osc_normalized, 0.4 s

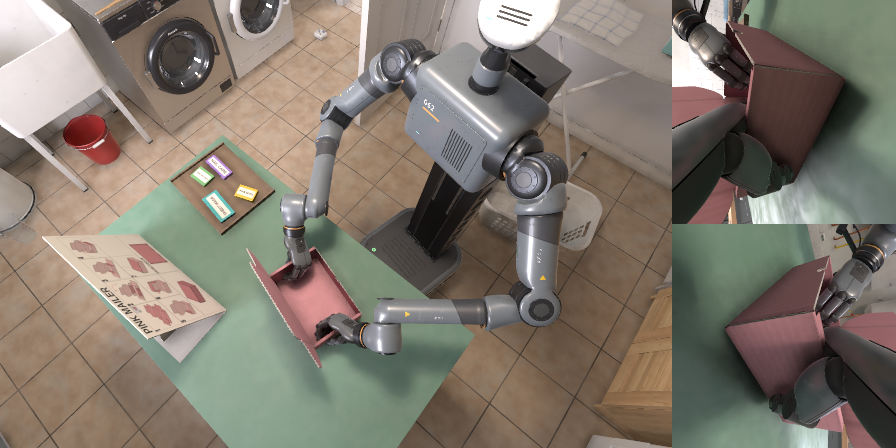R 598 -60 28, 57 -3 -82, 3 100 -1, 5, tips 17 33 123, 24 54 124, 6 54 123, -14 57 120. L 624 180 29, 64 1 -77, 4 100 5, 5, tips 13 -41 122, 25 -62 124, 6 -62 124, -14 -61 121. Base. Camera 687 313 1124, -25 -35 -91, -80 59 -1

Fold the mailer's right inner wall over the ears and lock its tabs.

[-0.001, -0.006, -0.002, 0.071, -0.175, 0.041, 1.00, -0.003, -0.018, 0.008, 0.000, 0.000, 0.000, 0.000, 0.012, 0.009, 0.000, 0.000, 0.000, 0.001, 0.004, -0.038, 0.000, 0.000, 0.000, 1.00, -0.004, 0.016, 0.010, 0.006, -0.008, 0.002, 0.000, -0.007, 0.002, 0.000, 0.000, 0.000, 0.000, 0.000, 0.000]
